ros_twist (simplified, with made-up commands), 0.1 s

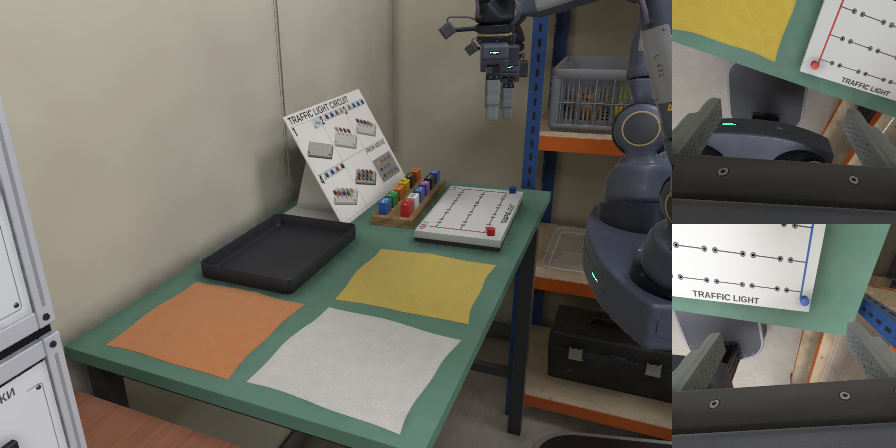R 327 -399 255, 0 0 -100, 0 -100 0, 110. L 373 -73 322, 0 0 -100, 0 -100 0, 110. Base. Camera 414 1113 550, 21 -91 -37, -98 -21 -4

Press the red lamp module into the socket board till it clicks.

right_twist: {linear: {x: 0.000, y: 0.000, z: 0.000}, angular: {x: 0.00, y: 0.00, z: 0.00}}
right_gripper: {position: 0.110}
left_twist: {linear: {x: 0.000, y: 0.000, z: 0.000}, angular: {x: 0.00, y: 0.00, z: 0.00}}
left_gripper: {position: 0.110}
cmd_vel: {linear: {x: 0.093, y: 0.000}, angular: {z: 0.01}}
